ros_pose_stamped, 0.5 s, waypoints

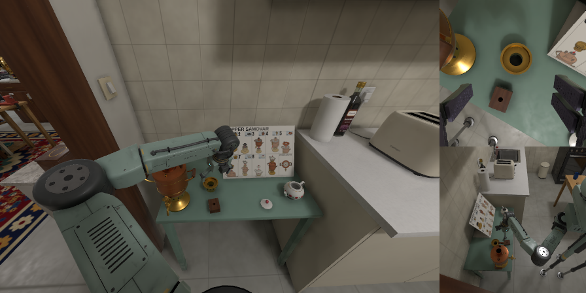R 711 87 168, 27 21 -94, 62 -79 1, 108. Base. Camera 244 10 647, 82 9 -57, 11 -99 0
pose: {position: {x: 0.7105, y: 0.0867, z: 0.1675}, orientation: {x: -0.930, y: -0.323, z: -0.166, w: 0.054}}
gripper: {position: 0.1077}
base: {forward: 0.0000, left: 0.0000, turn_left: 0.000}

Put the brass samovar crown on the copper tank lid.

pose: {position: {x: 0.7388, y: 0.0926, z: 0.1046}, orientation: {x: -0.940, y: -0.268, z: -0.205, w: 0.055}}
